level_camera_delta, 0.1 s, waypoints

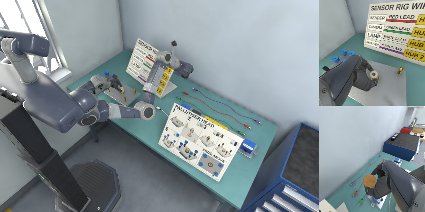R 197 832 1015, 18 81 56, 95 0 -31, 23, tips 15 20 124, 15 72 125, 6 45 63, -10 43 56, -22 42 51. L -233 1075 1087, 51 86 2, 5 0 -100, 12, tips 15 -27 124, 15 -64 126, 6 -45 63, -10 -43 56, -22 -42 51. Base. Camera 1176, 3 76 65, 100 -4 0

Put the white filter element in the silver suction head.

R499500501500498500485t501520496i503480495m500499500r500499499l501499500 L500501500500500500508t500507500i500491500m500501505r500502504l500502503 B500501500
